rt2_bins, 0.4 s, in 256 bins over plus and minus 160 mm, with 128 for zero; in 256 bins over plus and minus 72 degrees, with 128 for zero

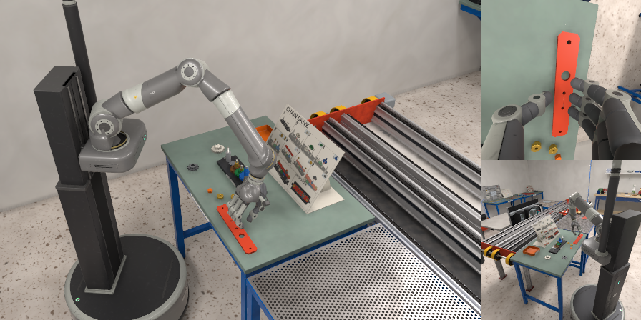R 603 -170 66, -22 -14 -97, -81 -52 26, 29, tips 0 -27 176, 30 26 178, 0 25 178, -30 26 178. Base. Camera 704 -1501 1352, -7 80 -60, 100 9 0

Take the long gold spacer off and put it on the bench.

0 121 132 141 141 108 127 206 128 128 128 128 128 128 128 128 128 128 128 128 128 128 128
